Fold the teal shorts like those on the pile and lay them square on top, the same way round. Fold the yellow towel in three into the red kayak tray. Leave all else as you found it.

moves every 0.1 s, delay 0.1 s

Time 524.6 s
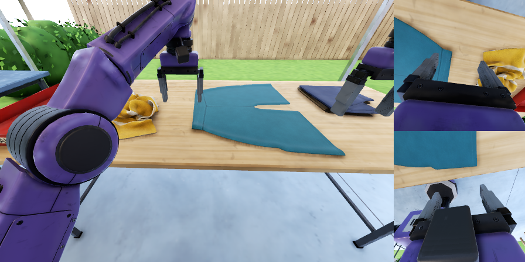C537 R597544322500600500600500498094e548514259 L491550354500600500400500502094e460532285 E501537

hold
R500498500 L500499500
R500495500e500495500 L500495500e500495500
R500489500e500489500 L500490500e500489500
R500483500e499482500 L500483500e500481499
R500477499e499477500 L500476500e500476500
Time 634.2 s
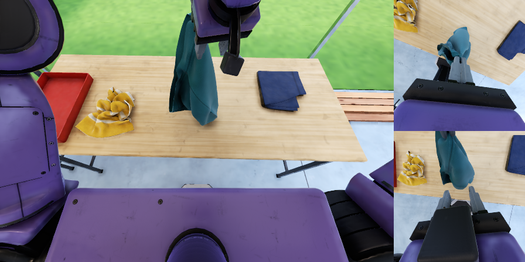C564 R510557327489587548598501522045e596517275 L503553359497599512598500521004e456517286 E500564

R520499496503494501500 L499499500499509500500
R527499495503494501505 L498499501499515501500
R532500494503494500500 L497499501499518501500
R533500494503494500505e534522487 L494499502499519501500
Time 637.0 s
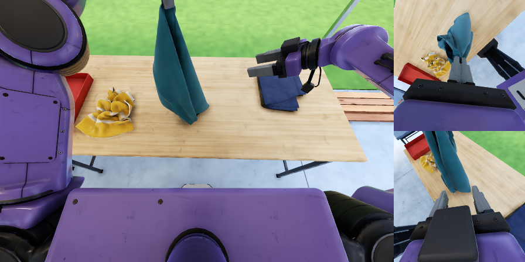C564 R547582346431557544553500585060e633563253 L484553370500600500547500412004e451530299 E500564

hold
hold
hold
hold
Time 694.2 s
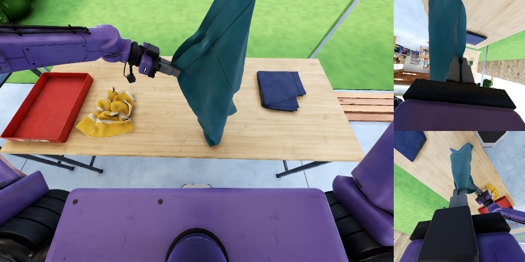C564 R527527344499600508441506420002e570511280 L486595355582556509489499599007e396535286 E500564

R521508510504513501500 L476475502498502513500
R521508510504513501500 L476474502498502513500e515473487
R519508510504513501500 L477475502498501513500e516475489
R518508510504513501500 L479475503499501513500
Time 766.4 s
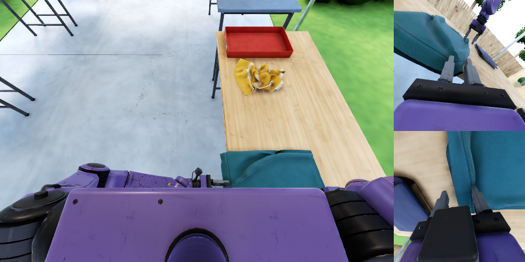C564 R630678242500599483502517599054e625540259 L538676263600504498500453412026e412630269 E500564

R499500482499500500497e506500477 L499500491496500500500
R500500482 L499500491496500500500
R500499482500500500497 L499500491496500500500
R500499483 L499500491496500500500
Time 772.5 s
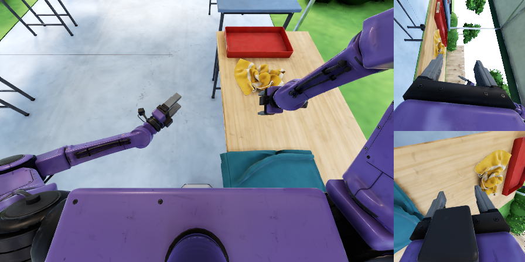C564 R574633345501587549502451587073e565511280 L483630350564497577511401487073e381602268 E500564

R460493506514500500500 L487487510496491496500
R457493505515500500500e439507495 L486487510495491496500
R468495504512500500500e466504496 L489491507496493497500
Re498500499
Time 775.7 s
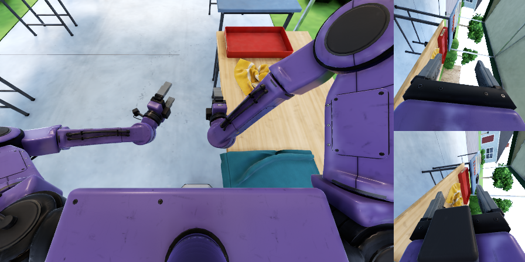C564 R521625347502530595501405530079e558533300 L475622356539503592502400503079e381585280 E500564

R476495483518500500500e446519495
R482495487518500500500e452519494
R489496491515500500500e466517496
Re479511497
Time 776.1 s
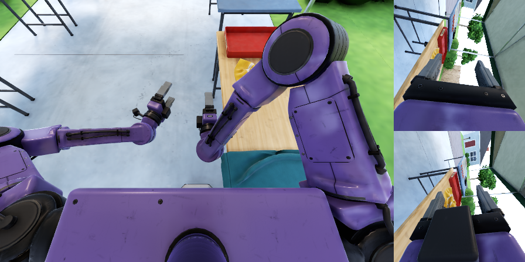C564 R513623342502509600501400509079e538540299 L475622356539503592501400503079e381585280 E500564

hold
hold
hold
hold
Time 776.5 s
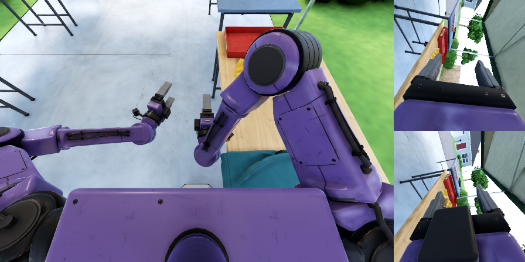C564 R512622341502503600501400503079e536542299 L475622356539503592502400503079e381585280 E500564

Re505502503
Re512505507
Re517507510
hold
hold
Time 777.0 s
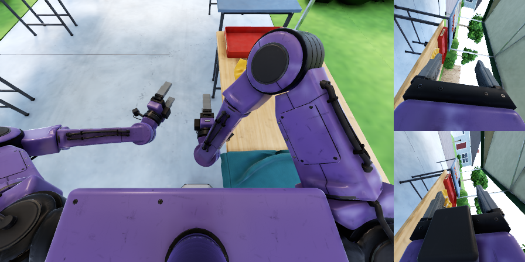C564 R512622341502503600501400503079e538543300 L475622356539503592501400503079e381585280 E500564

hold
hold
hold
B500500498
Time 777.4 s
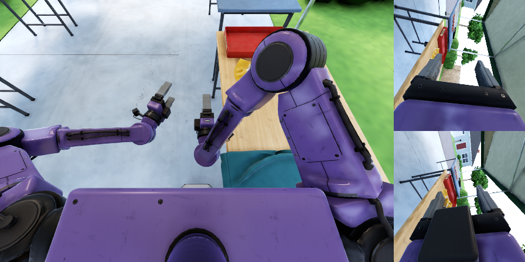C564 R512622341502503600501400503079e540543301 L475622356539503592502400503079e381585280 E500564

B500500492
B500500485
B500500477
R501500500 L501500500 B500500471
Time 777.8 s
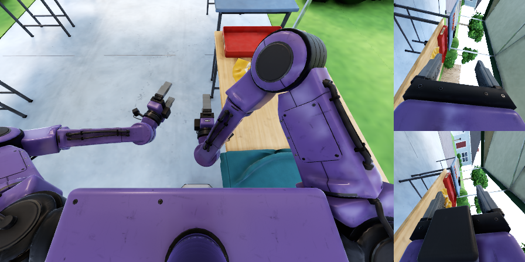C564 R512622341502503600501400503079e541544301 L475622356539503592501400503079e382585281 E500564

B500500464
R501500500 B500500458
L501500500 B500500451
B500500445
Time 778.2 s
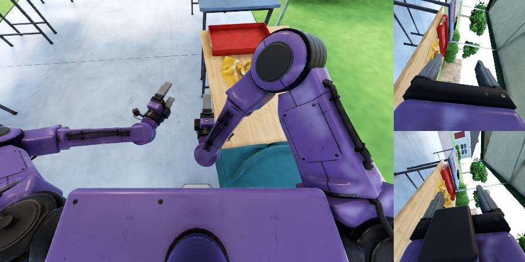C564 R512622341502503600501400503079e540544301 L475622356539503592501400503079e381585280 E500564

R502500500 L502500500 B500500440
B500500435
B500500430
B500500425
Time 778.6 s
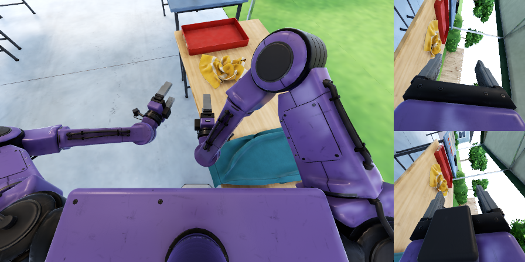C564 R512622341502503600501400503079e540543301 L475622356539503592501400503079e382585281 E500564

B500500421
B500500418
B500500415
B500500412
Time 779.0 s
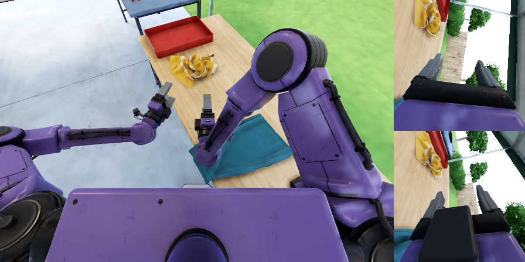C564 R512622341502503600501400503079e540543301 L476622356539503592501400503079e382585281 E500564

R501500499 L501499500 B500500410
B500500409
B500500408
R500499499500501500500 B500500408
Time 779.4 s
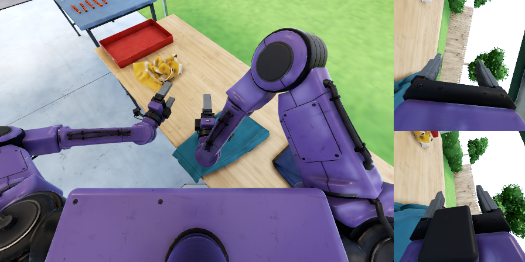C564 R512622341502503600501400503079e540543301 L476622356539503592501400503079e382585281 E500564

B500500408
B500500409
R500500500 B500500410
B500500412
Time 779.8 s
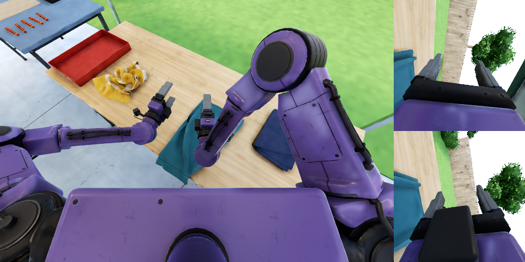C564 R512622341503503600501400503079e540543301 L476622356539503592501400503079e382585281 E500564

B500500414
B500500417
B500500421
B500500425
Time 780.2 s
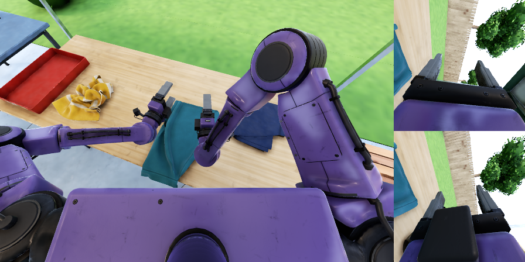C564 R512622341503503600501400503079e540543301 L476622356539503592502400503079e382585281 E500564

L499500499 B500500430
B500500434
B500500440
B500500445
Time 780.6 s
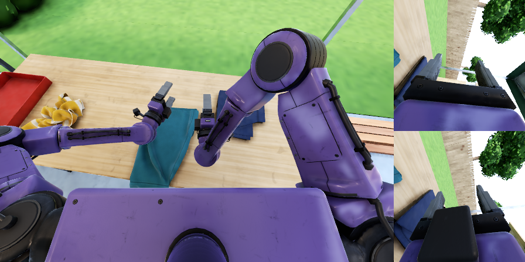C564 R512622341503503600501400503079e540544301 L475622356539503592502400503079e382585281 E500564

B500500451
R499500500 B500500457
B500500464
R499500500500499500500 L499500500 B500500471
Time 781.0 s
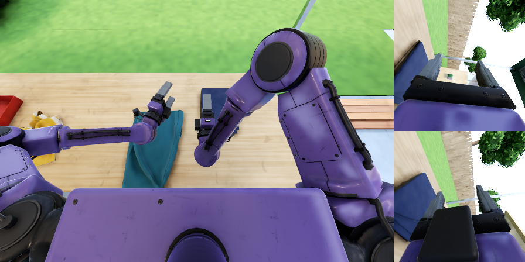C564 R512622341503503600501400503079e540544301 L475622356539503592502400503079e381585281 E500564

B500500477
R499499499 B500500484
L499500499 B500500491
B498500497
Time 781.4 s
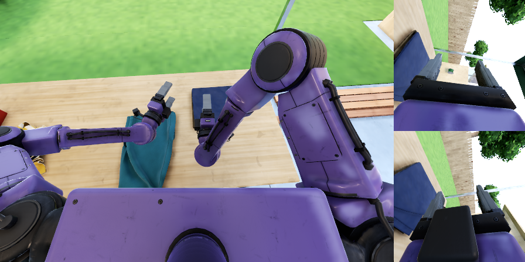C564 R512622341502503600501400503079e540543301 L475622356539503592502400503079e381585281 E500564

R499500500 B491500500
B481500501
B470500501
L500497496 B460500501
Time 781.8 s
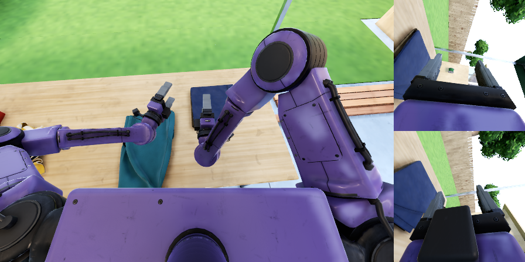C564 R512623340502503600501400503079e540543300 L475622355539504592502400503079e381585279 E500564

B450500501
B442500501
B436500500
B432500500
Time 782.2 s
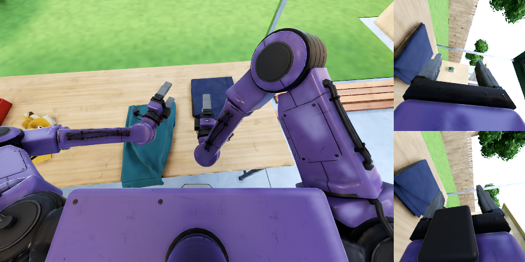C564 R512622341502503600501400503079e540543301 L475622356539504592502400503079e381585280 E500564

B428500500
B426500500
B426500500
B428500501
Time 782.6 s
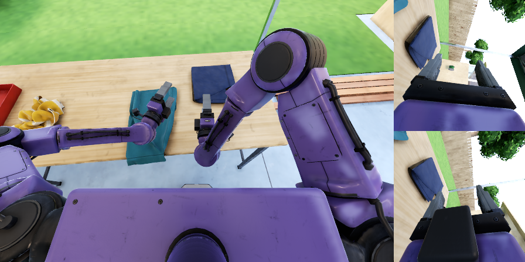C564 R512622341502503600501400503079e540543298 L475622356539503592502400503079e381585277 E500564

B432500501
B437500500
B443500500
B450500500
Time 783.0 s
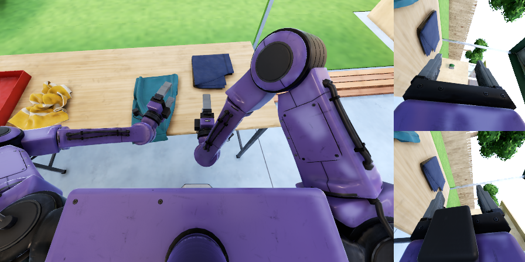C564 R512622341502503600501400503079e540543302 L475622356539503592501400503079e381585281 E500564

B459500500
B470500500
B480500500
B491500501
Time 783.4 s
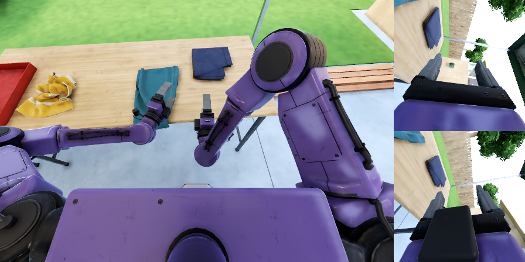C564 R512622341502503600501400503079e540544302 L475621356539503592501400503079e381585282 E500564

B498500507
B501500520
L499501501 B500500537
R498499499 L498499498500499500500 B500500552
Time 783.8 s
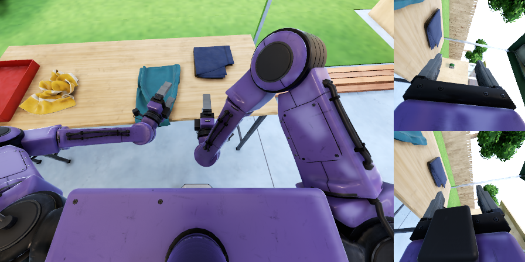C564 R512622341502503600501400503079e540543301 L475622356539504592502400503079e381585280 E500564

L497499497 B500500564
R497499499 B500500572
B500500577
L500500500 B500500577
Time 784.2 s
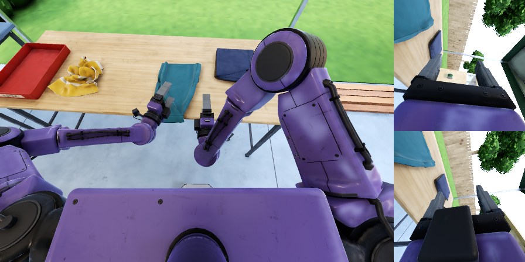C564 R512622341502503600501400503079e540543301 L475622356538503592502400503079e382585281 E500564

B500500574
B500500566
B500500556
B500500542
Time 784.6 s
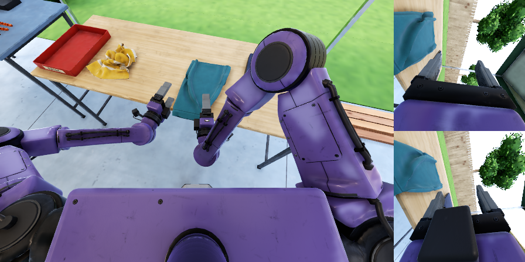C564 R511622341502503600501400503079e540543301 L475622356538504592502400503079e381585280 E500564

R502500500 L502500501 B500500526
hold
R503500500 L503500501
hold
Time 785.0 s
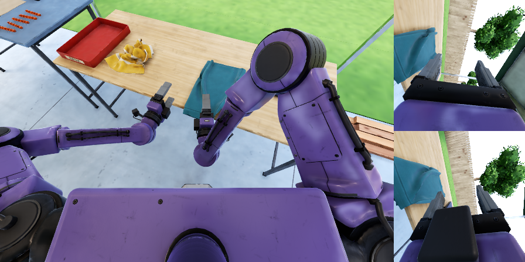C564 R512622341502503600501400503079e540543301 L475622356539503592502400503079e382585280 E500564

hold
hold
hold
hold
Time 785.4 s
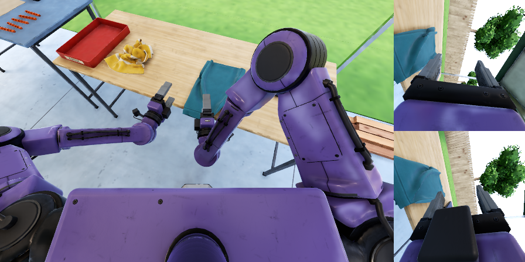C564 R512622341502503600501400503079e540543301 L475622356538503592502400503079e381585281 E500564

R500503500e500503500 L500503500e500503500
R500508500e500508500 L500508500e500508500
R500514500e500514500 L500514500e500514500
R500520500e500520500 L500520500e500521500
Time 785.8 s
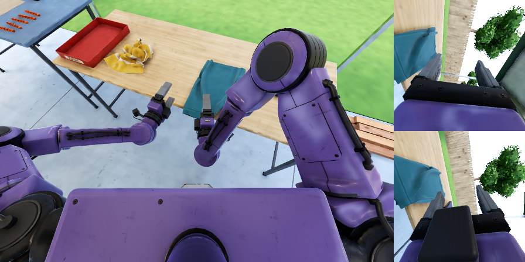C564 R512622341502503600501400503079e540544301 L475622356538504592502400503079e381585281 E500564

R500526500e499526500 L500526500e500525500
R500532500e498531501 L500531500e501529501
R500534500e497533501 L500534500e501530501
R500532500e498531500 L500532500e501530501
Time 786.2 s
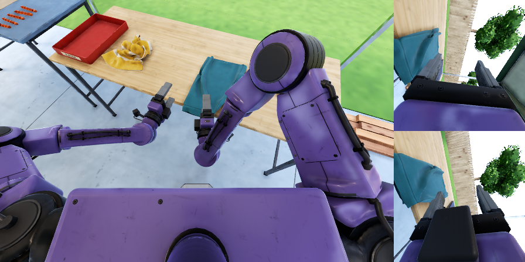C564 R512623341502503600501400503079e540543301 L475623356538504592502400503079e382584281 E500564

R500531500e499531500 L500532500e501530501
R500530499e500530500 L500530500e500530500
R500530499e500530500 L500530500e500530500
R500530500e500530500 L500530500e500530500
